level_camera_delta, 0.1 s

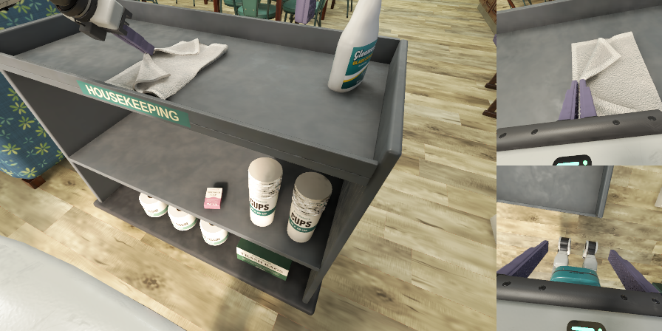R 111 51 201, 0 100 0, 90 0 -43, 128. L -262 243 651, 31 71 63, 90 0 -44, 5. Camera 1140, 0 72 69, 100 0 0

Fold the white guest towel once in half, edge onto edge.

R500500500 L494504502500499500502
